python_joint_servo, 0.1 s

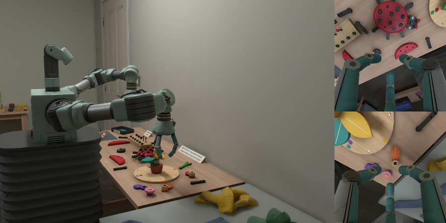R joints 109 56 -104 114 -114 106 -76, 440 -292 157, 0 0 -100, 15 -99 0, 41, tips 0 -29 147, 24 14 147, -24 14 147. L joints 113 40 -95 107 -109 116 -60, 453 184 246, -1 0 -100, 2 -100 0, 43, tips 0 29 146, 25 -15 146, -25 -14 146. Torso joints 313. Base. Camera -66 -1413 549, 42 89 -17, 91 -42 1
right.servo_j([1.898, 0.986, -1.817, 1.990, -1.981, 1.848, -1.324])
right.gripper.move(0.041)
right.move_thumb(0.000, -0.029, 0.147)
right.move_index(0.024, 0.014, 0.147)
right.move_middle(-0.024, 0.014, 0.147)
left.servo_j([1.976, 0.695, -1.657, 1.868, -1.897, 2.024, -1.050])
left.gripper.move(0.043)
left.move_thumb(0.000, 0.029, 0.146)
left.move_index(0.025, -0.015, 0.146)
left.move_middle(-0.025, -0.014, 0.146)
torso.move(0.313)
base.move(0.000, 0.000, 0.000)

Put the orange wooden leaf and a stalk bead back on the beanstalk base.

right.servo_j([1.766, 1.064, -1.861, 2.006, -2.056, 1.710, -1.340])
right.move_index(0.025, 0.015, 0.147)
